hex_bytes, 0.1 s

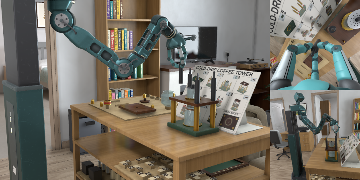R 225 168 1634, 26 96 12, -74 28 -61, 16, tips 0 -15 152, 14 8 152, -15 9 152. Base. Camera 1273, 0 18 98, 100 1 0

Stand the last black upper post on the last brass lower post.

8B390E7A97EA81A876FD3800800800800800800800800800800800800
